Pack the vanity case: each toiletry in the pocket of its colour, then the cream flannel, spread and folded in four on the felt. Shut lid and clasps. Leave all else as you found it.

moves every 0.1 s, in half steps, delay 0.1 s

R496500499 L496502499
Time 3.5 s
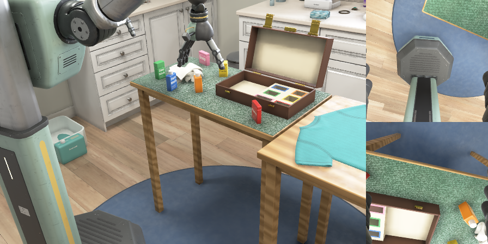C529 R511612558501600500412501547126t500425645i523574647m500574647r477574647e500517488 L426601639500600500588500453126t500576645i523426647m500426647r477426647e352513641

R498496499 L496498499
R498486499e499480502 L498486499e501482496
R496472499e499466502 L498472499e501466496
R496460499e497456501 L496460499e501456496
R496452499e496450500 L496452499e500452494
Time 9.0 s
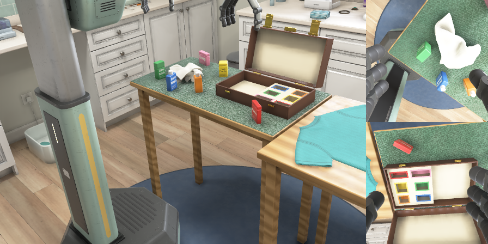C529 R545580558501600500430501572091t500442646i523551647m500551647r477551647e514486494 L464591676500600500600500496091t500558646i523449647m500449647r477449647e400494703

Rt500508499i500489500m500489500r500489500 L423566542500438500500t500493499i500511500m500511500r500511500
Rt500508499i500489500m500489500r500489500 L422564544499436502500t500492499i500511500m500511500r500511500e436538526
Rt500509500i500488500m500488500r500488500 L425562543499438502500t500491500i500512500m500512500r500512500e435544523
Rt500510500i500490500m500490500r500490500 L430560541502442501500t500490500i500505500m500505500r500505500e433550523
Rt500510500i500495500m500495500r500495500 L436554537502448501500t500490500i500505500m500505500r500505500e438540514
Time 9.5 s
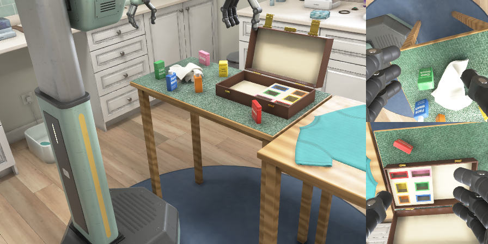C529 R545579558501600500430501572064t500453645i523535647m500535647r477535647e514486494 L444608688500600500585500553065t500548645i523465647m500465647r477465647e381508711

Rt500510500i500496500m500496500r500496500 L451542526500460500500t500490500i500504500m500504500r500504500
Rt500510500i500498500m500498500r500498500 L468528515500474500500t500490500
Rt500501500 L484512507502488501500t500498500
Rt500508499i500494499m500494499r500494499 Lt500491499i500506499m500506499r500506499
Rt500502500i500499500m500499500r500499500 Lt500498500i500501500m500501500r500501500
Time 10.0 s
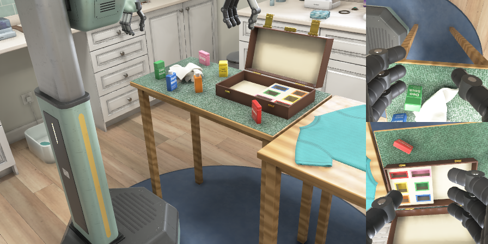C529 R545579558501600500430501572050t500462645i523531647m500531647r477531647e514486494 L436614692500600500571500570051t500537645i523469647m500469647r477469647e373513712

hold
Rt500503500i500502500m500502500r500502500 Lt500498500i500498500m500498500r500498500
Lt500498500
Ri500501500m500501500r500501500
R494502498 L496504499
hold
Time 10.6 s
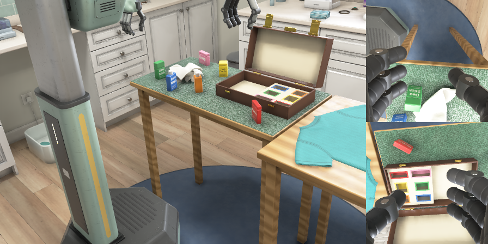C529 R545580558501600500430501572046t500467645i523531647m500531647r477531647e514486494 L437614692500600500572500570047t500534645i523469647m500469647r477469647e373512712

hold
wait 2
R498502499502500501500
R498506499504502501500
R496510500506502502500
R496514500507504503500
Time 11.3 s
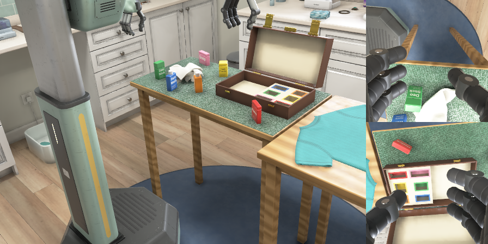C529 R545580558500600501431499572046t500467645i523531647m500531647r477531647e514488492 L436615692500600500572500570047t500533645i523469647m500469647r477469647e373513712

R497518503509504506500
R496522505512504507500e507534483
R494526510514504508500e508546475
R492530514516504509500e509550478
R488532519517504511500e511556478
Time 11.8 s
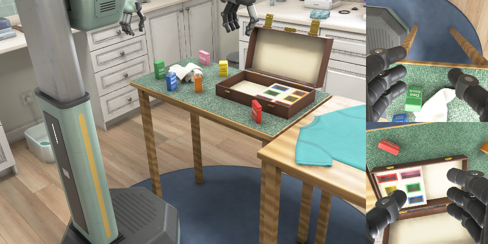C529 R544586560494599512434487574046t500467645i523531647m500531647r477531647e516499486 L436615692500600500572500570047t500533645i523469647m500469647r477469647e373513713

R483534526517502511500e514562482
R480540535519500512500e516570487
R478542545520498515500e520578493
R472542553520496515500e524582505
R465540566520494515500e528586511
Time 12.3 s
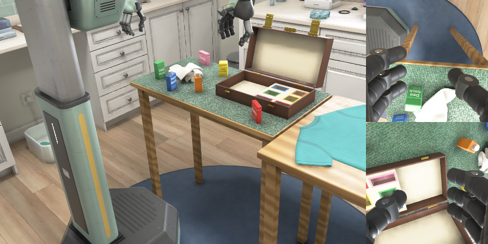C529 R539596570482594530437466570046t500467645i523531647m500531647r477531647e521519483 L436615692500600500572500570047t500533645i523469647m500469647r477469647e373513712

R459538576522492515500e529588525
R452534582520488515500e529586531 L497502501
R446530592521484513500e533582546
R438526600519480512500e537578562
R431520602517478511500e537568573
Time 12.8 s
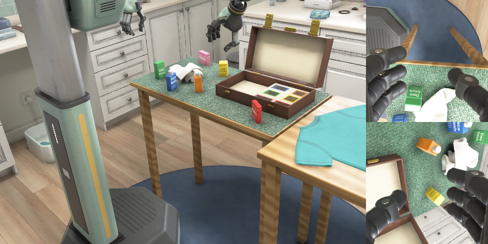C529 R527606594465583544436444554046t500467645i523531647m500531647r477531647e530542494 L436615692500600500572500570047t500533645i523469647m500469647r477469647e373512713

R421514604516474509500e539560587
R417508600515470506500e538544597
R412504596512468503500e535534607
R410500591510468497500e532520614
R409500582509466495500e528504619
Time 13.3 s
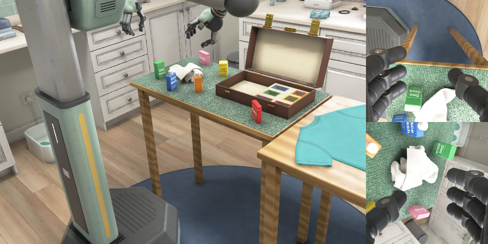C529 R505609622448574542429435527046t500467645i523531647m500531647r477531647e540554522 L436614692500600500572500570047t500533645i523469647m500469647r477469647e373512713

R409500571507464492500e522492623
R413502562504464489500e515478623
R418504549502464484500e507468621
R427508537501466481500e501456617
R436512530500466478500e493446614
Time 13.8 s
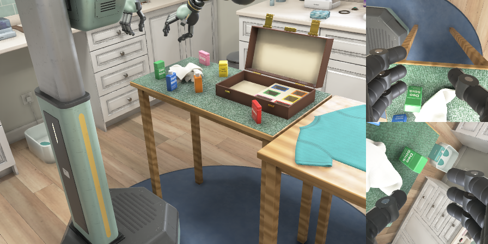C529 R482609640444579526418443498046t500467645i523531647m500531647r477531647e543548555 L436615693500600500572500570047t500533645i523469647m500469647r477469647e373512713

R448516522501468477500e486444604
R461518517500470474500e479442595
R471520512499470471500e473434595
R483520506499474471500e472432581
R494518504499478471500e466436568
